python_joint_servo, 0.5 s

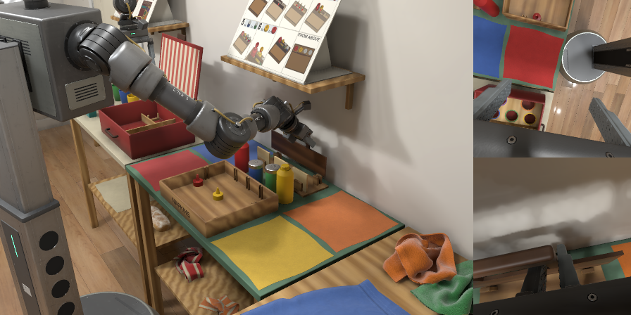R joints 31 41 -26 75 -29 -46 70, 685 -492 145, 68 -20 -71, -29 -96 0, 16. L joints 129 8 -111 124 -46 22 -78, 372 16 413, -5 -17 -98, -95 30 0, 110. Torso joints 859. Base. Camera -640 -1296 842, 68 59 -44, 64 -77 -3
right.servo_j([0.545, 0.720, -0.461, 1.317, -0.502, -0.811, 1.224])
right.gripper.move(0.016)
left.servo_j([2.243, 0.147, -1.930, 2.163, -0.802, 0.387, -1.356])
left.gripper.move(0.110)
torso.move(0.859)
base.move(0.000, 0.000, 0.000)

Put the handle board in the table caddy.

right.servo_j([0.527, 0.730, -0.443, 1.363, -0.522, -0.832, 1.247])
right.gripper.move(0.000)
left.servo_j([2.243, 0.147, -1.929, 2.164, -0.802, 0.387, -1.354])
